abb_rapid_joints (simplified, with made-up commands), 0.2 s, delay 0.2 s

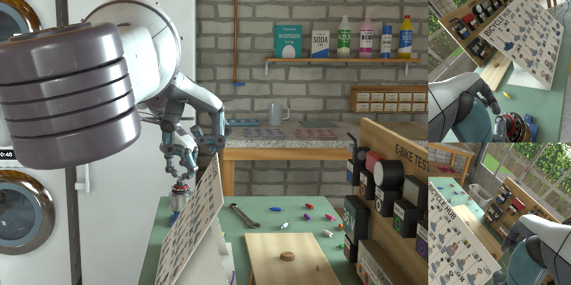R joints 114 54 -84 137 -114 84 -107, 540 -101 351, 0 0 -100, 98 20 0, 25, tips 24 26 133, 25 90 135, 9 54 93. L joints 89 85 -86 105 109 -47 -42, 584 466 143, -1 0 -100, -63 77 1, 9, tips 26 -37 134, 27 -76 136, 9 -56 79. Torso joints 520. Base. Camera 389 -1052 584, 19 96 -21, 98 -19 1
T_ROB_R: MoveAbsJ [113.5,53.8,-84.2,136.9,-114.3,83.6,-107.1], v10, fine, tool0;
T_ROB_R: g_MoveTo 25.2;
T_ROB_R: Set_thumb [23.6,26.3,132.9];
T_ROB_R: Set_index [24.8,89.7,135.1];
T_ROB_R: Set_middle [8.7,54.2,92.7];
T_ROB_L: MoveAbsJ [88.7,84.8,-85.7,104.7,109.3,-47.3,-42.1], v10, fine, tool0;
T_ROB_L: g_MoveTo 9.4;
T_ROB_L: Set_thumb [25.9,-36.6,134.1];
T_ROB_L: Set_index [26.8,-76.5,135.7];
T_ROB_L: Set_middle [9.1,-56.3,78.7];
Set_torso [520.4];
Set_base [0.0,0.0,0.0];

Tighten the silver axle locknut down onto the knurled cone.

T_ROB_R: MoveAbsJ [113.6,53.8,-84.2,137.0,-114.4,83.7,-107.0], v10, fine, tool0;
T_ROB_R: g_MoveTo 25.3;
T_ROB_R: Set_thumb [23.7,26.4,132.8];
T_ROB_R: Set_index [25.0,89.5,135.6];
T_ROB_R: Set_middle [8.7,54.5,92.7];
T_ROB_L: MoveAbsJ [87.2,88.5,-85.8,114.0,79.4,-39.4,6.3], v200, fine, tool0;
T_ROB_L: g_MoveTo 7.4;
T_ROB_L: Set_thumb [24.5,-38.5,133.1];
T_ROB_L: Set_index [26.3,-77.6,135.7];
T_ROB_L: Set_middle [8.6,-54.4,90.6];
Set_base [0.1,-0.1,0.0];
